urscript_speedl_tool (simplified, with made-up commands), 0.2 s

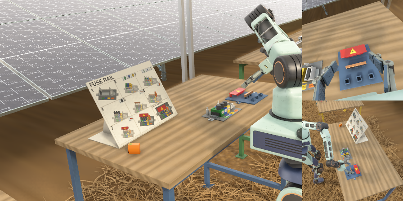R 473 552 1777, -54 70 46, 65 1 76, 104. Base. Camera 1491, -3 32 95, 100 8 0

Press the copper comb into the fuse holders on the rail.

speedl(in_tool([-0.004, 0.002, 0.002, 0.00, 0.00, 0.00]), a=5)
rq_move(63)
set_base([0.000, 0.000, 0.00])
